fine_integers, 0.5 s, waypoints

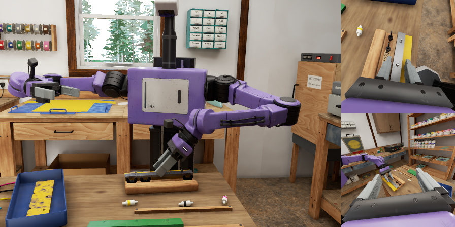R 482 -266 274, 32 95 -7, 95 -31 5, 94. L 479 50 43, 22 -63 -75, -94 -33 0, 37. Camera 1385 232 413, -97 -16 -20, -17 99 2
48156,-26649,27359,-14847,-11250,-14338,9400,47941,5046,4269,21258,-15075,8089,3668

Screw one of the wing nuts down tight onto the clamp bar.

48161,-26622,27358,-14846,-11254,-14335,9400,49138,5496,7427,26908,-8998,8118,2568
